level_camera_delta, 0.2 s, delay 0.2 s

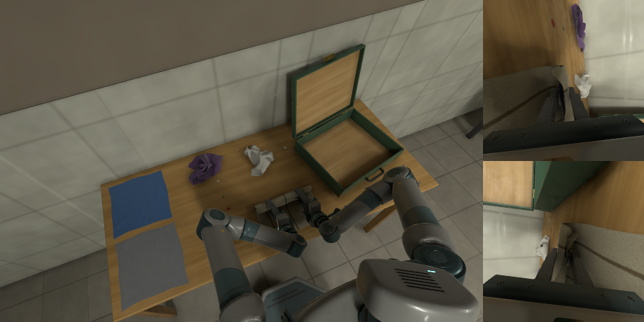R 228 1133 531, -33 42 85, 15 91 -40, 34. L 87 1134 477, -32 43 84, -15 -90 40, 30. Base. Camera 1168, -3 84 54, 100 4 0

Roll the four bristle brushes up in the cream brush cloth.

R500500500500500499494 L500498500500500499515 B500500500
